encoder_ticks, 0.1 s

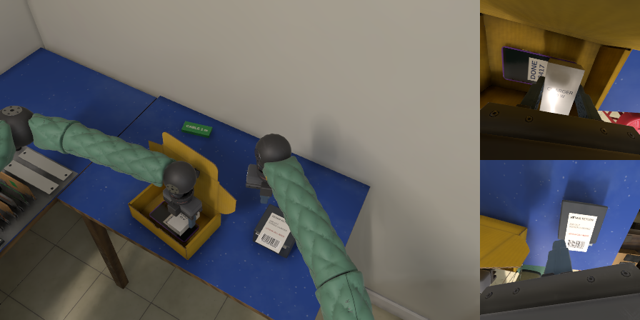R joints 87 42 -86 97 -92 92 -152, 828 -194 194, 0 1 -100, 45 -89 -1, 0. L joints 76 30 -86 108 77 -90 74, 696 -2 73, -1 0 -100, -6 -100 0, 51. Torso joints 660. Base. Camera 247 -460 1154, 53 33 -78, 57 -82 5
3043,2527,1066,3148,1002,3092,317,0,2912,2388,1064,3276,2925,1020,2895,51,660,0,0,2048

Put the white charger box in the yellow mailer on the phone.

3044,2527,1066,3148,1003,3093,317,0,2896,2386,1044,3264,2902,1045,2890,49,659,0,0,2048
